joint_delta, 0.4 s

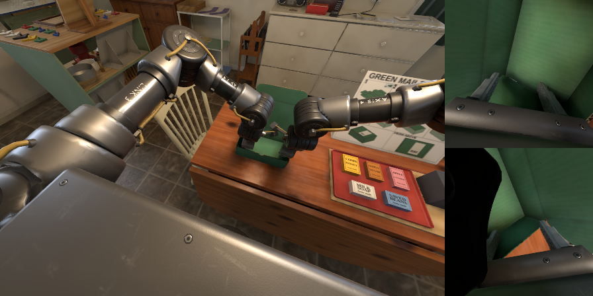R joints 101 8 -121 108 -66 -30 109, 568 -104 810, 55 -4 -84, 82 -17 54, 81. L joints 97 2 -119 100 -66 -29 101, 569 54 786, 53 2 -85, -85 -4 -53, 77. Torso joints 634. Base. Head 20 55. Camera 113 26 1320, 55 20 -81, 34 -94 0

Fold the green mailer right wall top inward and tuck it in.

R474503489473517492468499 L484497488484511488488504 T498
